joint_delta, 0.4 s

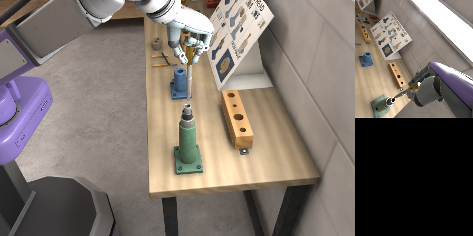R joints 16 122 165 31 -98 -46, 652 -63 327, 0 0 -100, 76 65 0, 6, tips 16 38 122, 24 59 122, 6 58 123, -8 29 64, -17 31 57. Torso joints 486. Camera 721 -673 705, -12 74 -67, 99 13 -3

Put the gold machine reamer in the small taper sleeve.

R509498502512489478494t498510496i500498499m500491496r499500499l500500501
